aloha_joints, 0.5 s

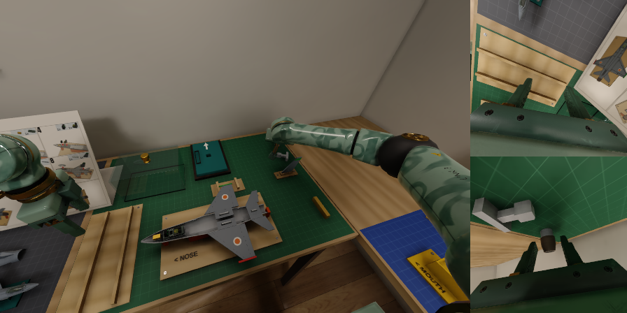R joints 85 43 -89 77 54 -74 103, 704 -374 834, 62 -36 -70, 50 87 0, 46. L joints 101 60 -94 110 121 -103 3, 482 295 893, 0 -1 -100, 98 18 0, 64. Torso joints 248. Base. Camera 185 -23 1287, 70 -20 -68, -28 -96 0
[1.766, 1.052, -1.637, 1.921, 2.108, -1.803, 0.048, 0.58, 1.475, 0.757, -1.558, 1.343, 0.941, -1.288, 1.791, 0.42, 0.248, 0.000, 0.000, 0.000]

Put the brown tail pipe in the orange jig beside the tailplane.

[1.766, 1.052, -1.637, 1.921, 2.108, -1.803, 0.047, 0.58, 1.470, 0.748, -1.557, 1.325, 0.936, -1.274, 1.782, 0.21, 0.248, 0.000, 0.000, 0.000]
